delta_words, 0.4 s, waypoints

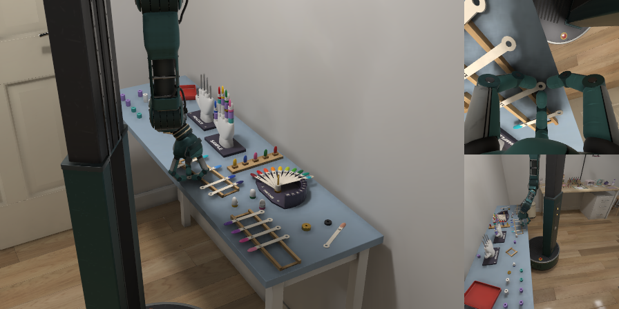R -146 1080 1695, 0 100 0, -91 0 41, 20, tips 0 -18 137, 16 9 137, -16 9 137. Base. Camera 1870, 0 50 86, 100 1 0

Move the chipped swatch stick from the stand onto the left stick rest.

R right 11 up 53 near 3 tipaway 0 open 1t500500500i500500500m500500500 B500500500
